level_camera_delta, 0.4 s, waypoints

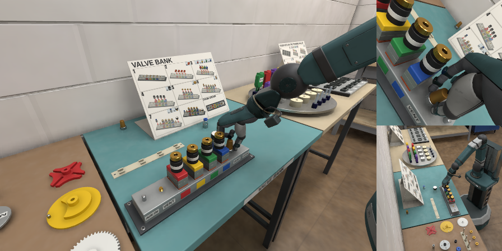R 115 308 434, 0 100 0, -85 0 53, 4, tips 4 32 124, 25 58 125, 7 44 69. Base. Camera 360, -1 47 88, 100 2 0

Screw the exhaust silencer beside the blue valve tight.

R501499501500500500496t514510497i494491496m500500499 B500500500
